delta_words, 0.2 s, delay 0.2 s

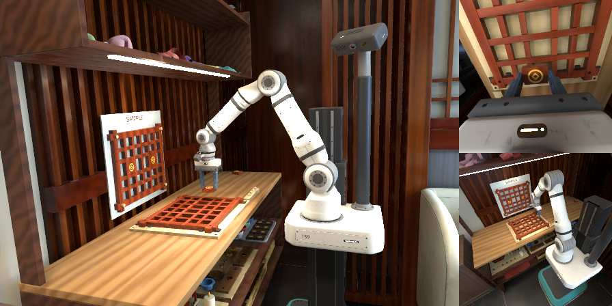R -109 370 1450, 0 100 1, -94 0 34, 52. Base. Camera 455, -1 15 99, 100 5 0

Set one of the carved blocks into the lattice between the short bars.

R left 31 down 27 near 35 ccw 1 close 10 B500500500
